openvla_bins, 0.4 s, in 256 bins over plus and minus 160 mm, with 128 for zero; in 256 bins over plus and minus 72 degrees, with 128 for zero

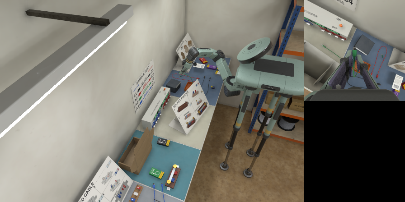R 276 -264 1973, -28 56 78, 0 -81 58, 10. Base. Camera 1517, -8 -71 -70

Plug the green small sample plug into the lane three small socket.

144 172 184 113 160 122 1 128 128 128
